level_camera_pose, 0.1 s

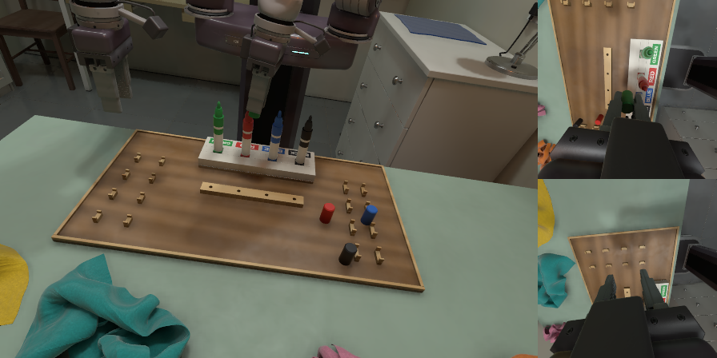R -237 275 494, -1 100 0, -2 0 100, 45. L 10 277 537, -11 99 -6, 21 8 98, 22. Base. Camera 465, 8 66 75, 99 -12 0
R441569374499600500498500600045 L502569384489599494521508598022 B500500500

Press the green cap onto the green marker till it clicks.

L491567389481598493488504599012
